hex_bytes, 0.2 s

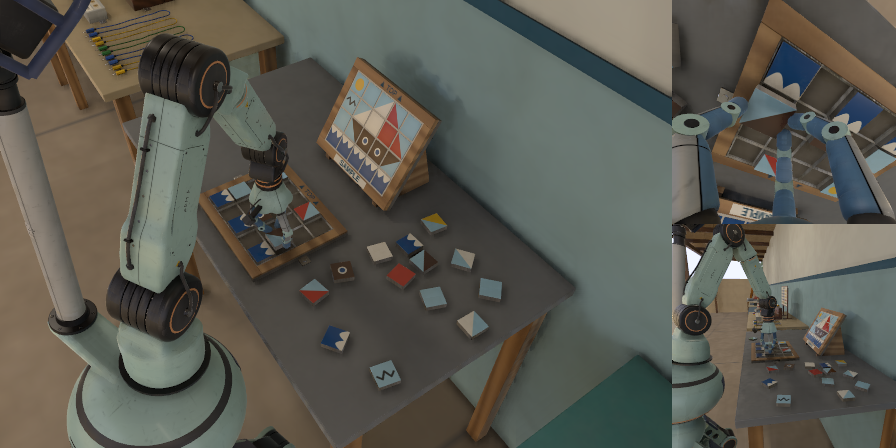R -136 1016 906, 1 100 0, -55 0 83, 37, tips 0 -53 147, 12 7 147, -12 7 147. Base. Camera 1074, 1 74 67, 100 -1 0

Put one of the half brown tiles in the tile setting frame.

8028048057FC7F27EAD74800800800800800800800800800800800800
